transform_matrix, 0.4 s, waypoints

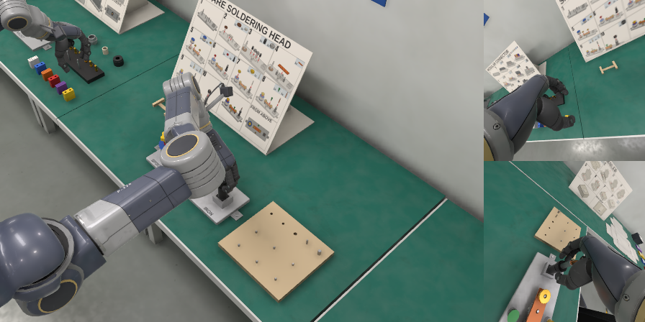R 545 -106 96, 0 0 -100, -7 -100 0, 31, tips 15 24 124, 24 70 126, 6 70 125, -10 39 64, -21 39 58. L 481 399 192, 0 -1 -100, -97 -26 1, 48, tips 15 -15 124, 24 -78 125, 6 -78 125, -10 -40 66, -21 -39 60. Base. Camera 11 -756 1097, 45 49 -74, 73 -68 0
right matrix: 0.998 -0.070 -0.005 0.545 -0.070 -0.998 -0.001 -0.106 -0.005 0.002 -1.000 0.096; gripper: 0.031; thumb: 0.015 0.024 0.124; index: 0.024 0.070 0.126; middle: 0.006 0.070 0.125; ring: -0.010 0.039 0.064; little: -0.021 0.039 0.058
left matrix: 0.256 -0.967 -0.005 0.481 -0.967 -0.256 -0.006 0.399 0.004 0.006 -1.000 0.192; gripper: 0.048; thumb: 0.015 -0.015 0.124; index: 0.024 -0.078 0.125; middle: 0.006 -0.078 0.125; ring: -0.010 -0.040 0.066; little: -0.021 -0.039 0.060
base: 0.000 0.000 0.000

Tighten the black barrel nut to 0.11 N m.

right matrix: 0.790 0.613 -0.004 0.545 0.613 -0.790 0.000 -0.107 -0.003 -0.002 -1.000 0.096; gripper: 0.032; thumb: 0.015 0.023 0.124; ring: -0.010 0.040 0.066; little: -0.021 0.039 0.060
left matrix: 0.256 -0.967 -0.004 0.480 -0.967 -0.256 -0.005 0.398 0.004 0.006 -1.000 0.192; gripper: 0.049
